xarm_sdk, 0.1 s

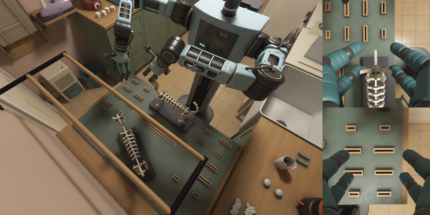R 507 -312 1078, 43 0 -91, 0 -100 0, 70, tips 19 -43 131, 19 43 131, -19 43 131, -19 -43 131. L 426 -140 1136, -2 -49 -87, -100 1 1, 35, tips 19 26 131, 19 -26 131, -19 -28 131, -19 27 131. Base. Camera 778 194 1661, -39 -30 -87, -63 78 1
right.set_servo_cartesian([506.9, -311.7, 1078.3, -179.9, -25.2, 0.1])
right.set_gripper_position(535)
right.move_thumb(18.6, -43.3, 131.3)
right.move_index(18.6, 43.2, 131.4)
right.move_middle(-18.6, 43.1, 131.0)
right.move_ring(-18.6, -42.8, 131.3)
left.set_servo_cartesian([426.3, -139.7, 1136.2, 179.3, -29.0, -90.3])
left.set_gripper_position(268)
left.move_thumb(18.6, 25.9, 130.9)
left.move_index(18.6, -25.5, 130.7)
left.move_middle(-18.6, -27.7, 131.4)
left.move_ring(-18.6, 27.0, 131.3)
base.move(0.0, 0.0, 0.0)

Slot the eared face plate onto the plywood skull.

right.set_servo_cartesian([506.8, -311.4, 1078.4, -179.9, -25.2, 0.1])
right.set_gripper_position(537)
right.move_thumb(18.6, -43.5, 131.3)
right.move_index(18.6, 44.1, 131.0)
right.move_middle(-18.6, 43.2, 130.9)
right.move_ring(-18.6, -43.0, 131.1)
left.set_servo_cartesian([426.3, -139.0, 1128.6, 179.3, -29.0, -90.3])
left.set_gripper_position(271)
left.move_thumb(18.6, 26.0, 131.0)
left.move_index(18.6, -25.8, 130.8)
left.move_middle(-18.6, -9.1, 125.9)
left.move_ring(-18.6, 8.5, 126.3)
